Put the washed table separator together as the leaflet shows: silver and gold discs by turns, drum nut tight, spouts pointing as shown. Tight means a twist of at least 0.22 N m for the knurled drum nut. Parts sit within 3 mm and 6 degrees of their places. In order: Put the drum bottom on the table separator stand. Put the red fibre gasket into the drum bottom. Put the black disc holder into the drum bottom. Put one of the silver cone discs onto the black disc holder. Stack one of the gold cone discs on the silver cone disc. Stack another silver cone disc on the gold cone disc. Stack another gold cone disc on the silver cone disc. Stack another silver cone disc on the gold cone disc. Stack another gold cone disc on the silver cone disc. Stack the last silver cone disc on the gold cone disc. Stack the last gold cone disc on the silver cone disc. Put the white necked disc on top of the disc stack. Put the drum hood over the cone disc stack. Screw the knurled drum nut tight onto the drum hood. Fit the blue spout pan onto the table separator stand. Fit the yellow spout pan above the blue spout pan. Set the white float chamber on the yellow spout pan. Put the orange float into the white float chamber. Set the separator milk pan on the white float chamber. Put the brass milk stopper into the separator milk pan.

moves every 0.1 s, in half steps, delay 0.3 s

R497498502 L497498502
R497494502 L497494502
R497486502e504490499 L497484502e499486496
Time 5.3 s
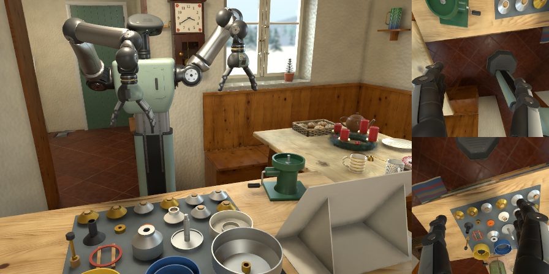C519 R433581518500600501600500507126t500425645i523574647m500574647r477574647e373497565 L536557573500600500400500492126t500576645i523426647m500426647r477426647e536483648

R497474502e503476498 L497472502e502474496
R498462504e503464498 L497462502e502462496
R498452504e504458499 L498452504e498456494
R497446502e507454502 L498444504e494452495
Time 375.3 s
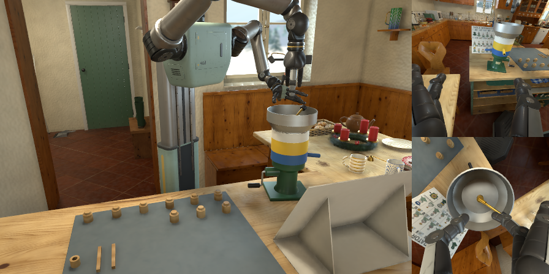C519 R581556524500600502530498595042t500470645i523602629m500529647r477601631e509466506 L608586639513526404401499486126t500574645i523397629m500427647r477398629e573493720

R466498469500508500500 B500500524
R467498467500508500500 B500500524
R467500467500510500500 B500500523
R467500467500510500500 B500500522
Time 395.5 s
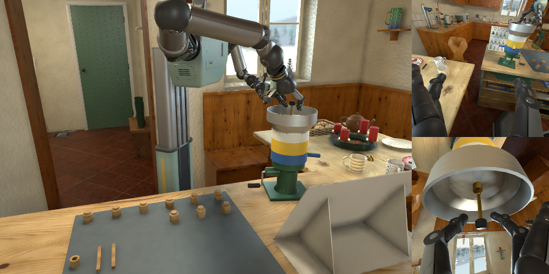C519 R581567523545578543436495576042t500467645i523604628m500527647r477603628e479491467 L596586672539526412408499460126t500574645i523397629m500427647r477398629e539493741

R492482493
R495490496
hold
hold
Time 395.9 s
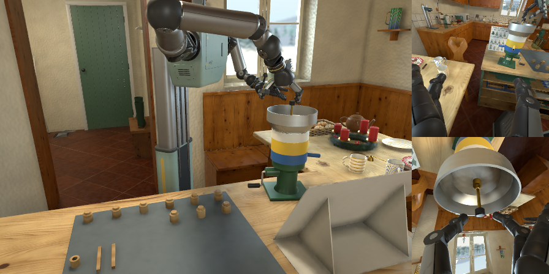C519 R578560521545578543436495576046t500467645i523607625m500531647r477604628e474490467 L596586672539526412408499460126t500574645i523397629m500427647r477398629e539493741

hold
R489478496t500496500i500496504m500504500r500499501
R479456486t500493500m500507500
R458440469t500490500m500510500
R442434454t500488500m500511500e432502504
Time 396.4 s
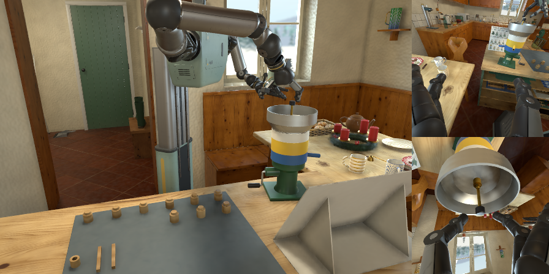C519 R578560521545578543436494576046t500467645i523607625m500531647r477604628e474490467 L596586672539526412408499460126t500574645i523397629m500427647r477398629e539493741

R430436445t500487500m500512500
R428442442t500487500m500512500
R440456453t500487500m500512500
R459468466t500489500m500511500
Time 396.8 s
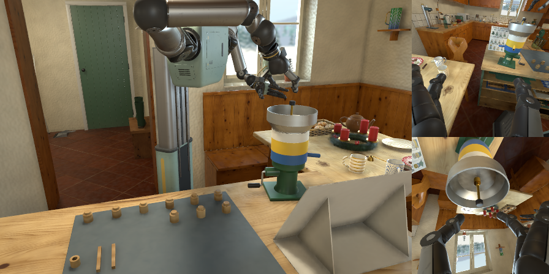C519 R571548515545578543436495576064t500459645i523603629m500540647r477603629e463490468 L596586672539526412408499460126t500574645i523397629m500427647r477398629e539493741

R477482480m500507500
R488490491
hold
hold
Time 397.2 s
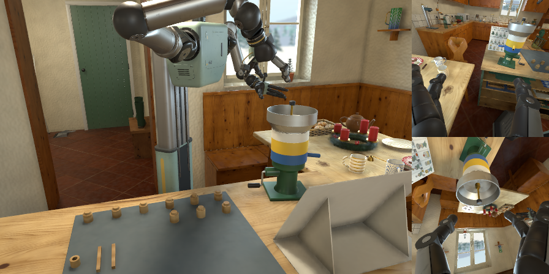C519 R558538505545578543436495576092t500445645i523603629m500555647r477603629e451495469 L596586672539526412408499460126t500574645i523397629m500427647r477398629e539493741

hold
Rt500499500
R497498500
hold
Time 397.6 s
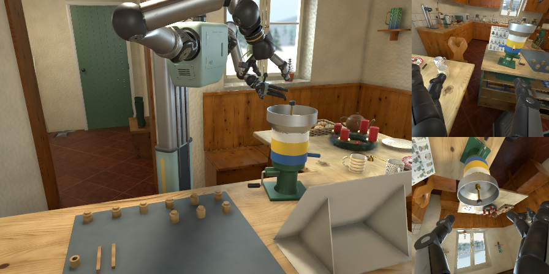C519 R557537504545578543435495576099t500441645i523603629m500558647r477603629e450495469 L596586672539526412408499460126t500574645i523397629m500427647r477398629e539493741

hold
hold
hold
hold
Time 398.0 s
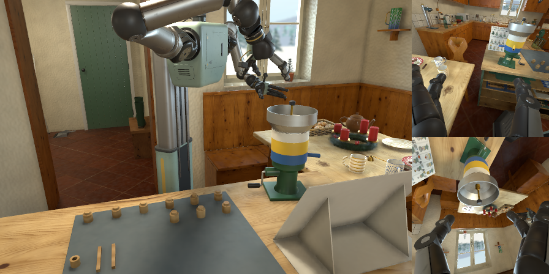C519 R557537503545578543436495576099t500441645i523603629m500558647r477603629e450495469 L596586672539526412408499460126t500574645i523397629m500427647r477398629e539493741

hold
hold
hold
hold
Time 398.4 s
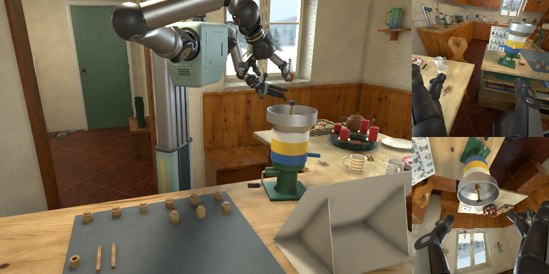C519 R557537503545578543436495576100t500441645i523603629m500558647r477603629e450495469 L596586672539526412408499460126t500574645i523397629m500427647r477398629e539493741

done
